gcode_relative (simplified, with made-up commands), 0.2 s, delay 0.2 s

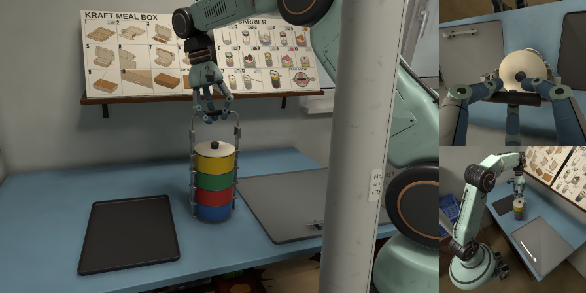R 491 178 315, -16 -23 -96, 56 78 -28, 18, tips 0 -25 146, 20 11 146, -4 2 144. Base. Camera -277 431 545, 88 -31 -37, -32 -95 3

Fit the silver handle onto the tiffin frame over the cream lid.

G91 G1 X0.0 Y0.0 Z-3.6 A0.0 B0.0 C0.0 S17.3
